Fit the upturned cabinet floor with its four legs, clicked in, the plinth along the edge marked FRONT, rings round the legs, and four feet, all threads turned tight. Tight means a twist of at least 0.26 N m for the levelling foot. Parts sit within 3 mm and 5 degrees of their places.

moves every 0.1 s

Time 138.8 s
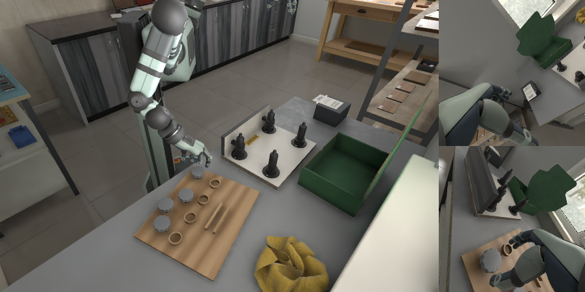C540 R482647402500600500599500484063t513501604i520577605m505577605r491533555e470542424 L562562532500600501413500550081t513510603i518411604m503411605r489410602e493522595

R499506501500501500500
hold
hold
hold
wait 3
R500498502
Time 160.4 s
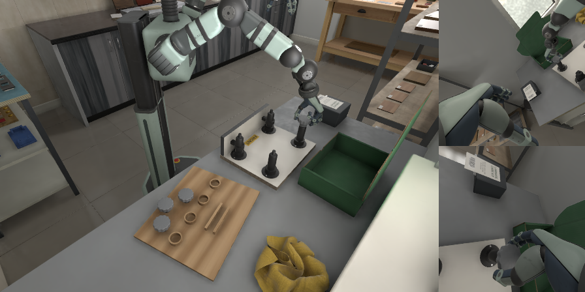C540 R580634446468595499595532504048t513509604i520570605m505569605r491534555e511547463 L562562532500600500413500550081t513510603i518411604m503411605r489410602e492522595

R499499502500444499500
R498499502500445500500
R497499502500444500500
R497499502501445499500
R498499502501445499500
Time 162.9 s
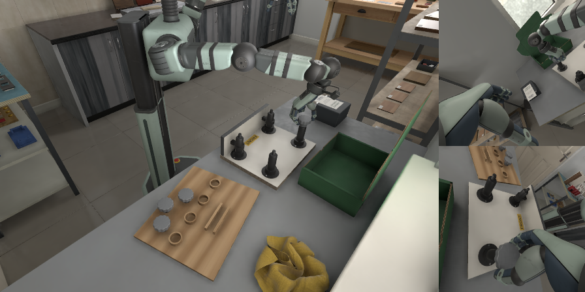C540 R581634446531595498405531507040t512510604i520564605m505562605r491534555e521579456 L562562532500600500413500550081t513510603i518411604m503411605r489410602e492522595

R498499501500503500500m500495500
R498499501500505500500m500495500
R498499501499515500500t501505500i500497500m500499500
R498499501499526500500t501511499i500494500m500497499r500500498
R498499502500540500500
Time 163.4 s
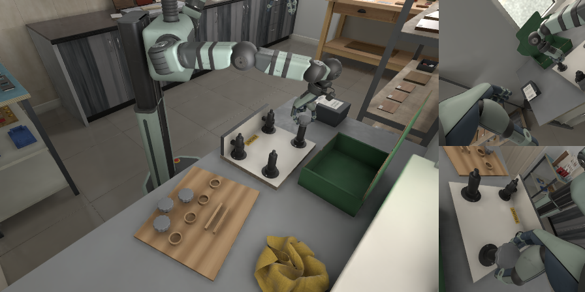C540 R581634446529595488411531534037t511512604i520564605m505560605r491534554e521578455 L562562532500600500413500550081t513510603i518411604m503411605r489410602e492522595

R498499502500551500500t502508499m500496498r500500498
R498498502500556500500t502509499m500495498r500500498
R499498502500556500500t503511499i499495499r500500498
R499498502500556500500t503513498i499494499m500494498r500500498
R499498502500557500500t503515498m500493498r500500498
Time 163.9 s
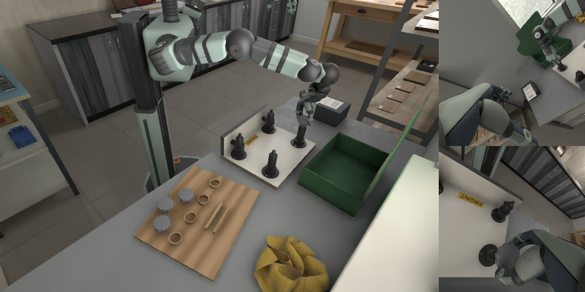C540 R581635445505595469485531594036t511513604i520563605m505559605r491534551e516567451 L562562532500600501413500550081t513510603i518411604m503411605r489410602e492522595

R499498502500557501500t503516498i499494499r500500498
R499498501500556501500r500501498
R499498501500556500500t504516497r500501498
R499498501500556500500r500501498
R498498501500556500500
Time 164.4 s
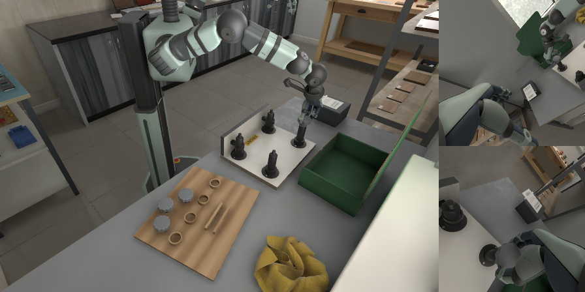C540 R580635445476595480573531561036t511513604i520563605m505560605r491535548e510553450 L562562532500600501413500550081t513510603i518411604m503411605r489410602e492522595

R498498501500556500500
R498498501500557500500
R498498501500556500500
R498498501500556500500i499492499m500491497r500501499e504499508
R498498501500557500500
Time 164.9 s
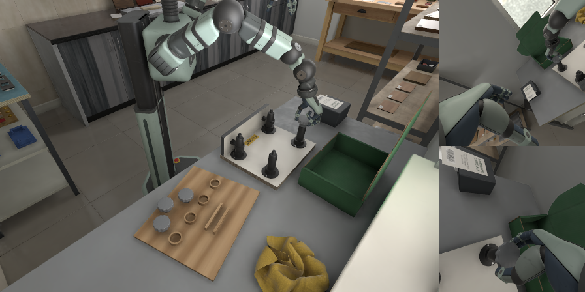C540 R580635445471595511589531467036t512514604i520564605m505561605r491536547e507548452 L562562532500600501413500550081t513510603i518411604m503411605r489410602e492522595

R498498501500557500500
R498498501500557500500
R498498501500557500500
R498498501500558500500
R497499500500557500500
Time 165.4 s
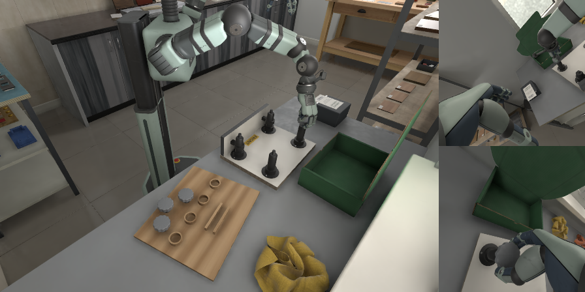C540 R580635446495595531515531406036t513514604i520564605m506560605r491536547e514553461 L562562532500600500413500550081t513510603i518411604m503411605r489410602e492522595

R497499500500556500500
R496499500499557501500
R496499500499557501500
R497499501500557500500
R497499502500556499500t501516497i499494499m499494498
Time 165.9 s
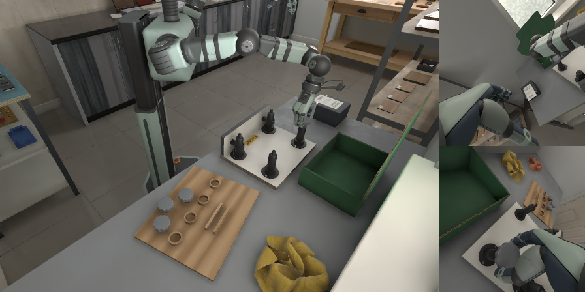C540 R581635446525595520425531441035t513513604i520563605m505559604r491536547e524574475 L562562533500600500413500550081t513510603i518411604m503411605r489410602e492522595

R497499501499555500500
R497499501500554500500
R497499501500546500500e500512486
R497499501500535500500e499499489
R497499501500519500500
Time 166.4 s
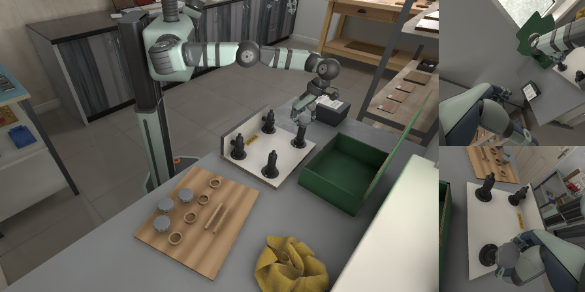C540 R581635446531595496406531513035t512513604i520563605m505559604r491536547e525582471 L562562532500600500413500550081t513510603i518411604m503411605r489410602e492522595

R497499500500507500500
hold
hold
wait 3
R496498500
hold
